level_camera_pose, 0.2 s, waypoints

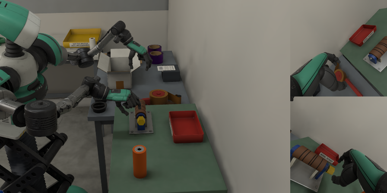R -63 686 1141, 45 89 1, 89 -45 3, 30, tips 15 15 124, 15 77 125, 6 44 74, -10 41 66, -21 39 60. L -38 618 1448, 0 100 0, -98 0 18, 64, tips 15 -8 124, 24 -86 125, 6 -87 125, -10 -40 66, -22 -39 59. Camera 819, -1 48 88, 100 1 0
R484672535545589501589455503030t500500500i500500500m500500500r500500500l500500500 L491655612500600500402500518064t500500500i500500500m500500500r500500500l500500500

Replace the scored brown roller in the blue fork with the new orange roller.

R485675536549587502587451504030l501500499 L490654612500600500402500518066t500502500i500499500l501500501
